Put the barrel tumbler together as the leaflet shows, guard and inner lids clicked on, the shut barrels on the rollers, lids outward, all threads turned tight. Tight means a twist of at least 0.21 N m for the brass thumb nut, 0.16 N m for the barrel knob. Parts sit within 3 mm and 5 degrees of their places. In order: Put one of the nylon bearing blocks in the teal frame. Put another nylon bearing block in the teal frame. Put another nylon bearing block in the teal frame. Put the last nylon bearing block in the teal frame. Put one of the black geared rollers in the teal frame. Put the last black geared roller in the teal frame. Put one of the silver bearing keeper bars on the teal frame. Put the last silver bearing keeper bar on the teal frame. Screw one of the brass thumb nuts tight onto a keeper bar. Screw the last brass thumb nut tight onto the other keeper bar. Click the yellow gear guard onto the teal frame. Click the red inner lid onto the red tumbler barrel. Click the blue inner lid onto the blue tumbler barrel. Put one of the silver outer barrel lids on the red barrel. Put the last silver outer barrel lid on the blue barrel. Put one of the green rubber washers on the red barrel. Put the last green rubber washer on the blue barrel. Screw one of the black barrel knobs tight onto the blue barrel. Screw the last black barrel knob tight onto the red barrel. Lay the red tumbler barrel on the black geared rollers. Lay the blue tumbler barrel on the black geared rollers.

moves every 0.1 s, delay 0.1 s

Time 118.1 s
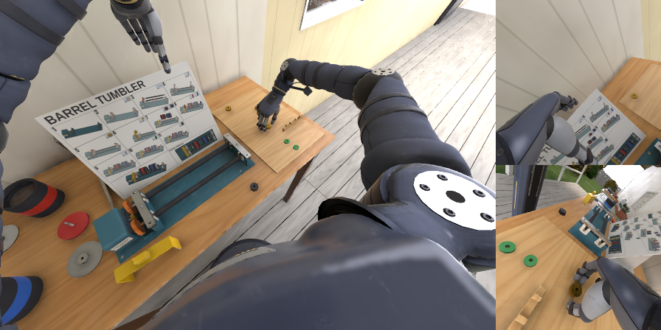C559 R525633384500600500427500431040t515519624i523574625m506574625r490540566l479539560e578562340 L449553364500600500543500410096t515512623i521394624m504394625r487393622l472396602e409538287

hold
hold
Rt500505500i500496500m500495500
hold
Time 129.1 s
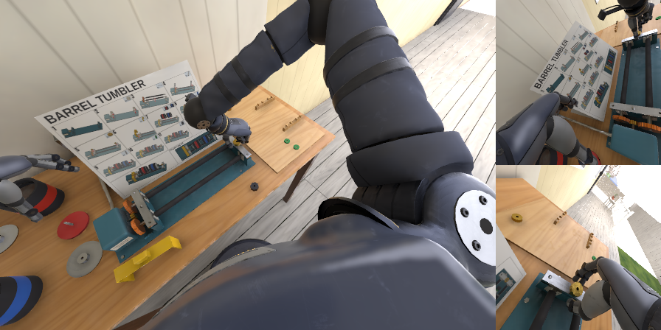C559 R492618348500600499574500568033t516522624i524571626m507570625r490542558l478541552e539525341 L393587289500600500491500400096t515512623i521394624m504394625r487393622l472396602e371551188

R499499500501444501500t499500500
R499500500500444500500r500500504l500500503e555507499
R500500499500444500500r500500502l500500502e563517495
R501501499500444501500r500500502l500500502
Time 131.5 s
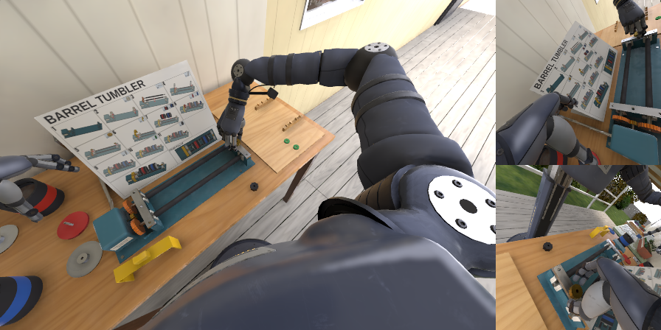C559 R492618347499600499470499405034t515522624i524571626m507571625r490540566l478540559e566550344 L393588288500600500491500400096t515512623i521394624m504394625r487393622l472396602e371551188

R500500500501474499500
R501500501501492499500
hold
hold
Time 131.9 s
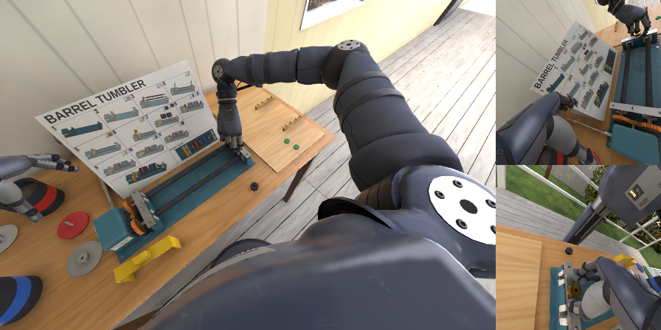C559 R492617347499600499514500401034t515522624i524571626m507571625r490540566l478540559e555550346 L394588289500600500491500400096t515512623i521394624m504394625r487393622l472396602e371551188

hold
hold
R499500500
hold
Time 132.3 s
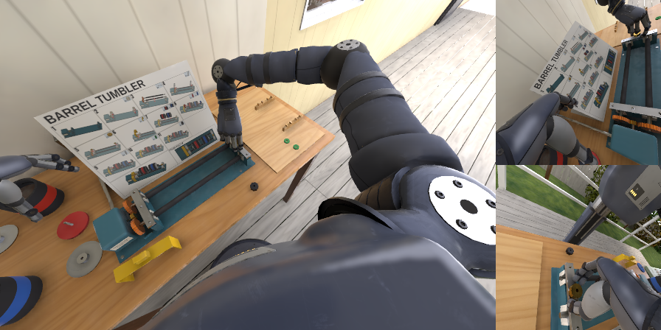C559 R492618348500600500514500401034t515522624i524571626m507571625r490540566l478540559e555550346 L394587289500600500491500400096t515512623i521394624m504394625r487393622l472396602e371551188

hold
Rt500502500i500497500m500498500
R500498501t500505500i500494500m500496500
Rm500496500
R500498501500501500500t500504500i499494500m500496500
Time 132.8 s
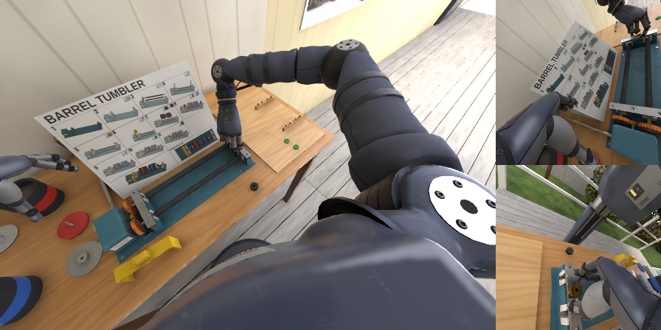C559 R492617348500600500514500401030t515524624i524569626m507569625r490540566l478540559e555550346 L393587289500600500491500400096t515512623i521394624m504394625r487393622l472396602e371551188

Rt500499500i499494500m500496500
R500499500500504500500t500499500i500499500m500496501
R500499500500524500500m500496500
R500500501500545500500m500495500e539499496
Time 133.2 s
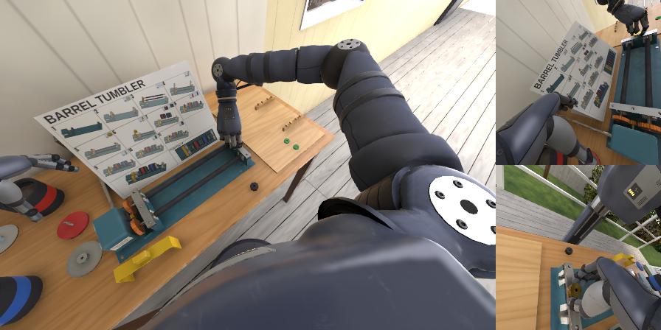C559 R492617348500600500511500401024t515525624i524565626m507564625r490540566l478540559e555550346 L393587289500600500491500400096t515512623i521394624m504394625r487393622l472396602e371551188

R501500501500554500500t500502499i500497499m500498499
R501500500500556500500t501510498i499493498m499496498r500501499l501500499e549494489 Le500500500
R500500501500557501500t501517496i498490497m499492496r500500497l500500497
R500500501500555501500t502520494i498489497m499489495l501500497e541488485
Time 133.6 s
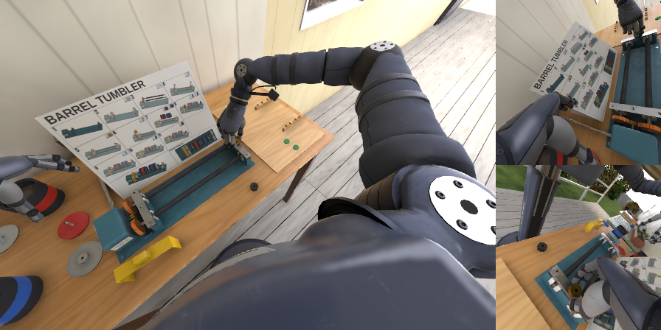C559 R491617348501600500441501420022t515526624i524564625m507563626r490540566l479540559e573549343 L393588289500600500491500400096t515512623i521394624m504394625r487393622l472396602e371551188

R500499500500547501500r500500497
R499499500500537501500m500490496r500500497l501501498
R499500501500533501500r500500497l500500498e511482493
R500500501500531500500t502516496i498491497m500492497r500500497l500500498
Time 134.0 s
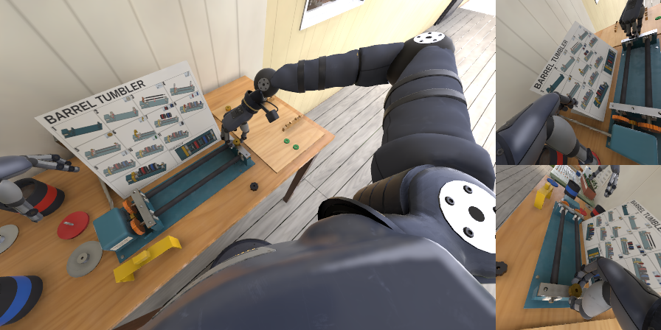C559 R492617348500600500403500478020t515528624i524563625m506562625r490540562l479540556e586543337 L393587289500600500491500400096t515512623i521394624m504394625r487393622l472396602e371551188

R500499500500529500500t501514497i498492498m500493498r500500497l500500498e505489496
R500500499500528500500t502516496i498491497m499492497l500501498e507504497
R500500500500527500500t502515496i499493498m499493497r500501498l500501498e509519498
R500500500500530500500t503519494i499492497m499492496l500501498e504525500
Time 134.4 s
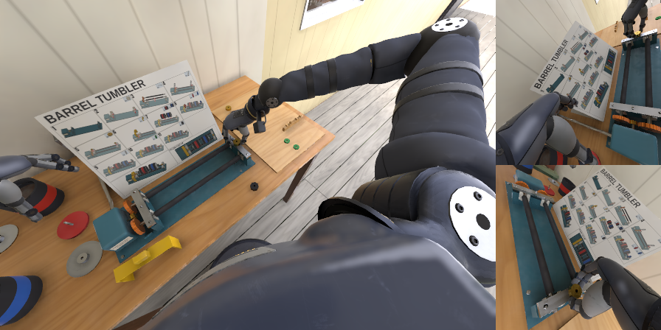C559 R492617348500600500402500522020t514527624i524562625m506562625r490540559l479540553e589539335 L394587289500600500491500400096t515512623i521394624m504394625r487393622l472396602e371551188

R500500500500536500500t503520494i499491497m500491496r500501498
R500500501500541500500r499501499l500501499
R499500501500547499500i498490497r499501499
R499500501500553499500r499502499
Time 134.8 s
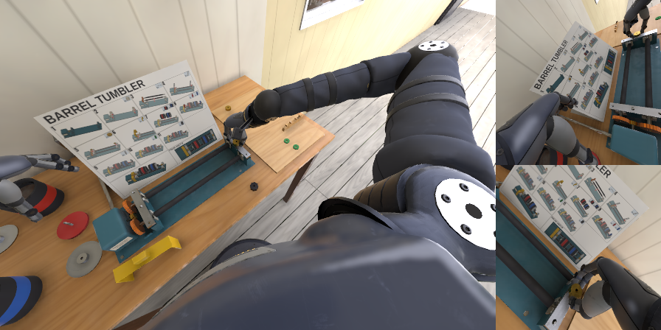C559 R492617348500600499426500567020t514527624i524562625m506562625r490541557l478542551e588548337 L393587289500600500491500400096t515512623i521394624m504394625r487393622l472396602e371551188

R500500501500556499500e451510518
R500500500501556499500
R500500500501557499500e444510512
R500500500499557499500e444492509
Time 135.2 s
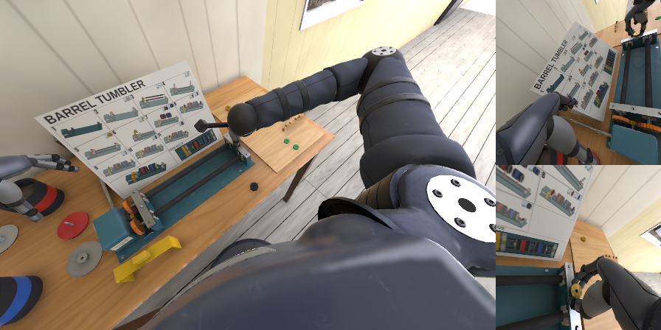C559 R492617349499600500498500600020t514527624i524562625m506562625r490543556l478542551e570553344 L393587289500600500491500400096t515512623i521394624m504394625r487393622l472396602e371551188

R499500500499556498500e444472504
R500500499499556498500e447462499
R500499500500545498500t505520494e460468496
R499499500500530499500e476480496
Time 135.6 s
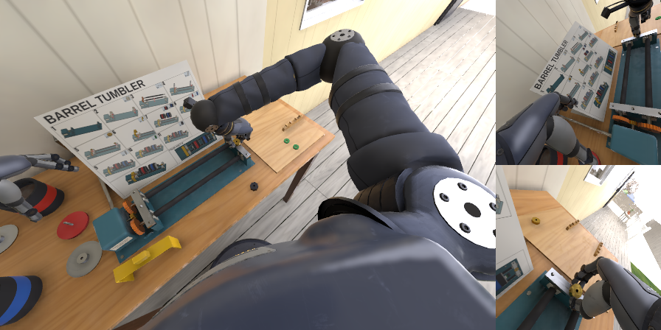C559 R492617349499600500573501568020t513527624i524562625m506562625r490543556l478542551e548543346 L393587289500600500491500400096t515512623i521394624m504394625r487393622l472396602e371551188

R500499500499521499500e486487497
R499500500499517499500e484483495
R499500499498516499500e475463488
R499500499499517500500e461443476
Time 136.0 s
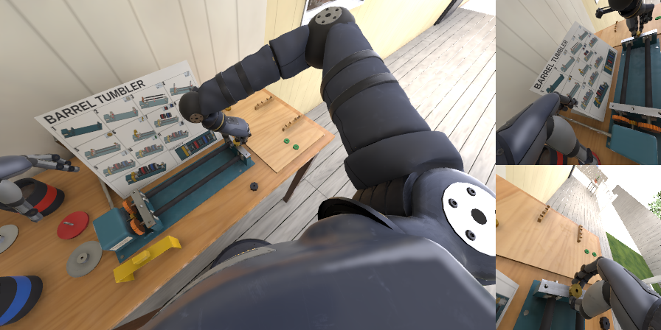C559 R492617348500600501593500537020t514527624i524562625m506562625r490543556l478542551e539536344 L393587289500600500491500400096t515512623i521394624m504394625r487393622l472396602e371551188

R499499500500516500500e464453475
R499498501500510500500
hold
hold
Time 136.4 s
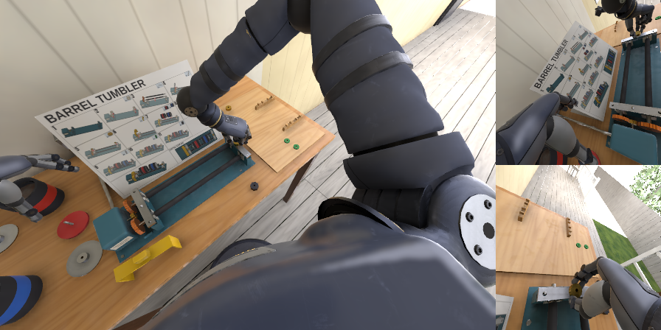C559 R492617349500600501598500517020t515528624i524563626m506563626r490543556l478542551e527519336 L394587289500600500491500400096t515512623i521394624m504394625r487393622l472396602e371551189

hold
Rt503513497i499493498m500494498
Rt501503499i500498499m500498499
Rt500499500i500501500m500501500
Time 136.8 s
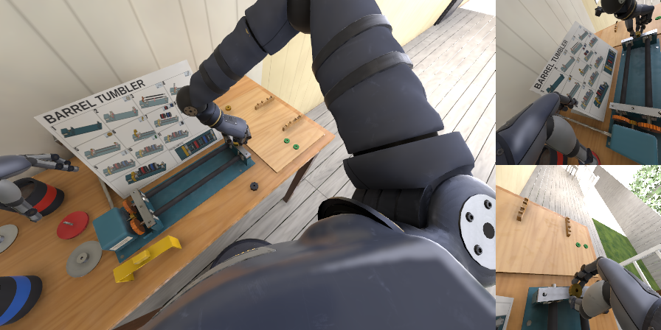C559 R492617348500600501599500517020t514528624i524562626m506563626r490543556l478542551e527519336 L393587289500600500491500400096t515512623i521394624m504394625r487393622l472396602e371551188

R500500500499496500500t500498500i500502500m500502500
R500500500499476500500t500497500i500504500m500503500e515508508
R500500500499455500500t501495500i500507500m500507500r500500501l500500501e534521517
R500500500500446500500t501496500i500507500m500508499r500500503l500498504e541524517
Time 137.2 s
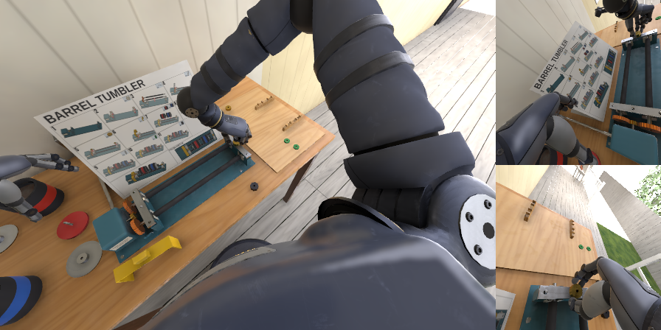C559 R492617348500600500595500532025t514525624i524565626m506565626r490543556l478542551e530520337 L394587289500600500491500400096t515512623i521394624m504394625r487393622l472396602e371551188

R500500501500444500500t501499500m500505499r500499504l500499503e543519512
R500500501501444500500m500501500r500498507l501498505e544510507
R499500500501444501500l500500503
R499500499500444501500r500501503l500500503e556508499
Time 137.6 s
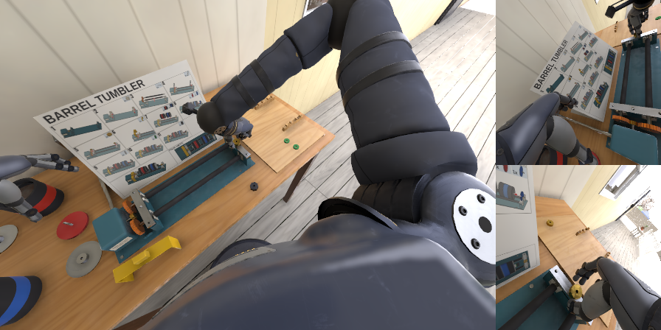C559 R492617349500600500540500592035t515522624i524572626m506572625r490541561l478540555e548528343 L393587289500600500491500400096t515512623i521394624m504394625r487393622l472396602e371551188

R500500499500444500500r500500502l500500502e564518496
R501500500500444500500
R501500500500445500500
R500500500500449501500r500499501l501500501e535493486
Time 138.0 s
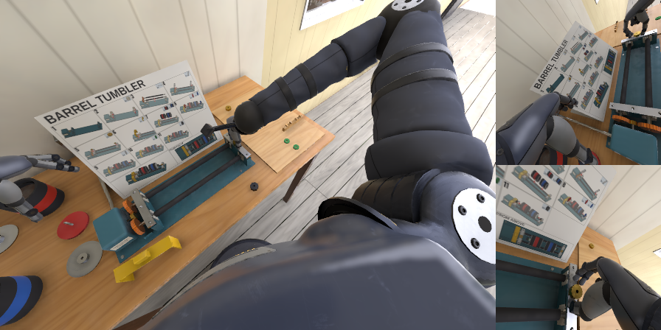C559 R491617348501600499458501591034t515522624i524572626m506572626r490541565l478540558e573532341 L393587289500600500491500400096t515512623i521394624m504394625r487393622l472396602e371551188

R500501499500454501500
R500500500500462501500l501499501e499474492
R500499501499473501500i499499500e488471495
R500499502500481500500e489481497
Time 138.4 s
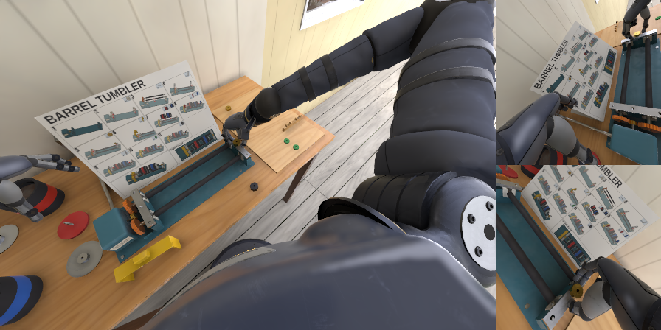C559 R491617348501600500410500543034t515522624i524572626m506572626r490540566l479540559e581526336 L393588289500600500491500400096t515512623i521394624m504394625r487393622l472396602e371551188

R500500501500484500500e495493499
R500500501500484500500e502505501
R500500501500484500500
R500500500500483500500e519531503
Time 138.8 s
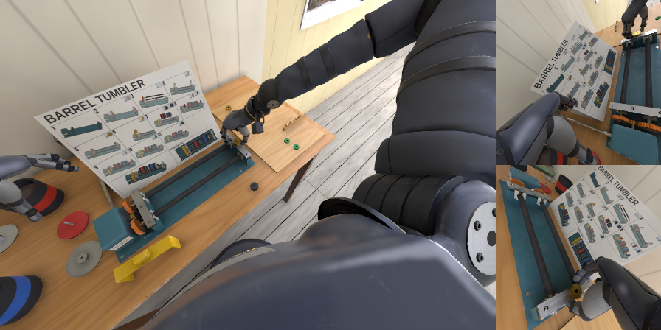C559 R491617348500600500402500517034t515522624i523571626m506572626r490540566l479539559e579522336 L394587289500600500491500400096t515512623i521394624m504394625r487393622l472396602e371551188

R500500500500478500500e520544504
R501500500500471500500e515549504
R501500500500466501500e503543505
R501501500500461501500
